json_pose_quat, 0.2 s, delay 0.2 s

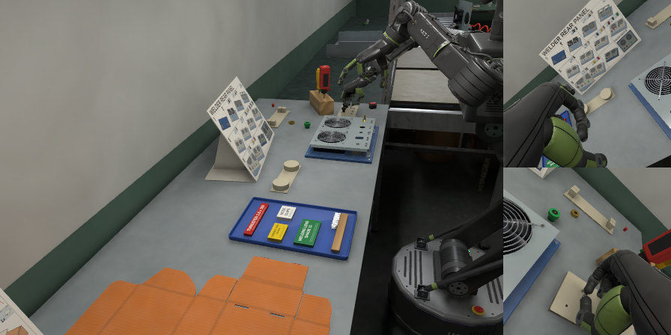R 512 -246 70, 4 0 -100, 100 -1 4, 0, tips 18 35 107, 19 54 108, 6 44 70, -10 41 62, -21 39 56. L 404 266 329, -1 -1 -100, -100 1 1, 61, tips 14 -6 125, 19 -31 88, 4 -132 119, -9 -33 68, -19 -34 62. Base. Camera 315 1497 690, 33 -82 -47, -94 -34 -7
{"right": {"position": [0.512, -0.246, 0.070], "rotation": [0.015, 0.709, 0.705, 0.015], "gripper": 0.000, "thumb": [0.018, 0.035, 0.107], "index": [0.019, 0.054, 0.108], "middle": [0.006, 0.044, 0.070], "ring": [-0.010, 0.041, 0.062], "little": [-0.021, 0.039, 0.056]}, "left": {"position": [0.404, 0.266, 0.329], "rotation": [0.007, 0.704, -0.710, -0.002], "gripper": 0.061, "thumb": [0.014, -0.006, 0.125], "index": [0.019, -0.031, 0.088], "middle": [0.004, -0.132, 0.119], "ring": [-0.009, -0.033, 0.068], "little": [-0.019, -0.034, 0.062]}, "base": [0.000, 0.000, 0.000]}

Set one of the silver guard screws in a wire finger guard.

{"right": {"position": [0.510, -0.178, 0.112], "rotation": [0.015, 0.709, 0.705, 0.014], "thumb": [0.018, 0.037, 0.106], "index": [0.019, 0.052, 0.107]}, "left": {"position": [0.403, 0.266, 0.329], "thumb": [0.014, -0.005, 0.125], "ring": [-0.010, -0.033, 0.067], "little": [-0.018, -0.034, 0.062]}}
